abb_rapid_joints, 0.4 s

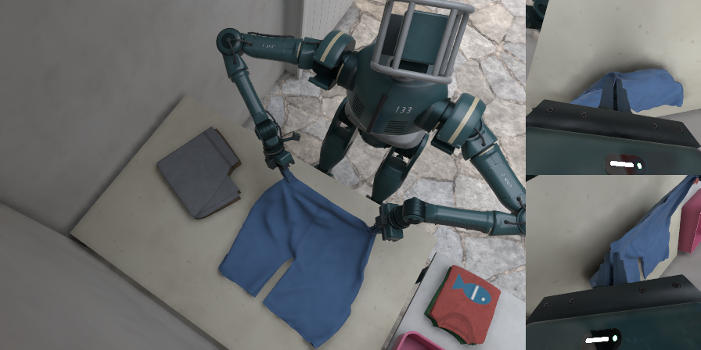R joints 98 70 -123 129 -96 32 -109, 366 -163 135, 21 56 -80, 18 78 59, 3. L joints 73 66 -91 133 -113 63 -166, 364 176 131, 23 -29 -93, 83 56 3, 3. Torso joints 436. Base. Camera 840 119 1498, -30 -25 -92, -57 82 -4
T_ROB_R: MoveAbsJ [98.0,69.6,-123.5,129.3,-96.3,32.2,-109.5], vmax, fine, tool0;
T_ROB_R: g_MoveTo 3.3;
T_ROB_L: MoveAbsJ [72.7,65.9,-90.6,133.0,-113.1,62.5,-166.5], vmax, fine, tool0;
T_ROB_L: g_MoveTo 3.0;
Set_torso [435.8];
Set_base [0.0,0.0,0.0];

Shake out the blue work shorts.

T_ROB_R: MoveAbsJ [88.8,70.0,-123.3,131.8,-105.4,33.4,-114.6], vmax, fine, tool0;
T_ROB_R: g_MoveTo 0.0;
T_ROB_L: MoveAbsJ [69.6,64.8,-98.3,135.8,-120.4,62.7,-172.3], vmax, fine, tool0;
T_ROB_L: g_MoveTo 2.7;
Set_base [-0.1,0.0,0.0];
